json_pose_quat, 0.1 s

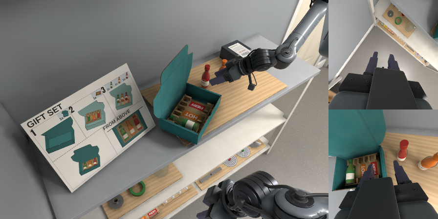R 349 -205 147, 74 6 -67, -2 -99 -11, 58. L 176 360 196, 37 0 -93, 0 -100 0, 32. Base. Camera 163 609 841, 32 -59 -74, -88 -47 -1
{"right": {"position": [0.349, -0.205, 0.147], "rotation": [0.045, -0.914, 0.030, -0.402], "gripper": 0.058}, "left": {"position": [0.176, 0.360, 0.196], "rotation": [0.001, 0.982, -0.002, 0.189], "gripper": 0.032}, "base": [0.000, 0.000, 0.000]}

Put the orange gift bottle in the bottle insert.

{"right": {"position": [0.327, -0.252, 0.158], "rotation": [0.054, -0.877, 0.048, -0.475]}, "left": {"position": [0.177, 0.360, 0.196], "rotation": [0.000, 0.982, -0.002, 0.189]}}
